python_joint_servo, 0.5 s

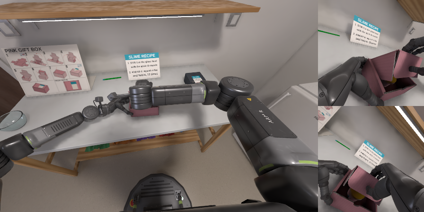R joints 87 11 -89 105 27 -93 90, 519 54 942, 33 1 -94, 94 1 33, 35, tips 15 34 123, 21 81 125, 4 87 125, -12 87 121, -27 83 109. L joints 57 55 -77 95 117 -9 20, 538 125 842, 1 -89 -46, -100 -2 0, 96, tips 16 18 120, 21 -112 119, 5 -109 125, -12 -108 121, -28 -105 102. Torso joints 250. Base. Head -4 45. Camera 111 -4 1334, 64 -5 -77, -7 -100 1
right.servo_j([1.522, 0.199, -1.551, 1.836, 0.466, -1.625, 1.577])
right.gripper.move(0.035)
right.move_thumb(0.015, 0.034, 0.123)
right.move_index(0.021, 0.081, 0.125)
right.move_middle(0.004, 0.087, 0.125)
right.move_ring(-0.012, 0.087, 0.121)
right.move_little(-0.027, 0.083, 0.109)
left.servo_j([1.003, 0.952, -1.344, 1.659, 2.050, -0.162, 0.349])
left.gripper.move(0.096)
left.move_thumb(0.016, 0.018, 0.120)
left.move_index(0.021, -0.112, 0.119)
left.move_middle(0.005, -0.109, 0.125)
left.move_ring(-0.012, -0.108, 0.121)
left.move_little(-0.028, -0.105, 0.102)
torso.move(0.250)
base.move(0.000, 0.000, 0.000)
head.move(-0.068, 0.794)

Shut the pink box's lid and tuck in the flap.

right.servo_j([1.487, 0.197, -1.646, 1.906, 0.266, -1.671, 1.671])
right.gripper.move(0.032)
right.move_thumb(0.016, 0.036, 0.123)
right.move_index(0.021, 0.079, 0.125)
right.move_middle(0.004, 0.086, 0.125)
right.move_ring(-0.012, 0.086, 0.122)
right.move_little(-0.027, 0.082, 0.109)
left.servo_j([1.006, 0.952, -1.347, 1.657, 2.050, -0.164, 0.352])
left.move_thumb(0.013, 0.010, 0.122)
left.move_index(0.021, -0.106, 0.121)
left.move_middle(0.004, -0.100, 0.126)
left.move_ring(-0.012, -0.102, 0.123)
head.move(-0.067, 0.794)
